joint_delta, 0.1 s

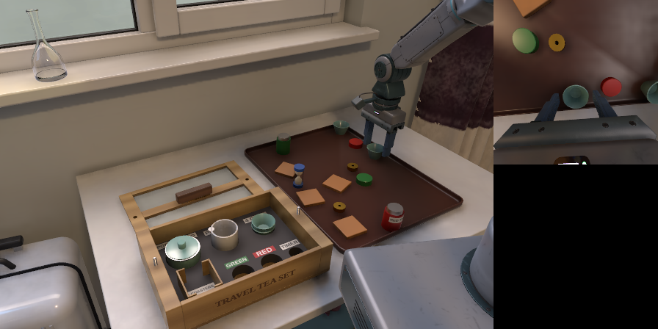R joints 22 58 25 85 -31 44 -93, 643 -53 40, 0 1 -100, 94 33 0, 64. Torso joints 532. Base. Camera -236 413 594, 83 -10 -55, -12 -99 -1

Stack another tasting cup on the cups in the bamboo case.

R500500500500500500500476 B500500500
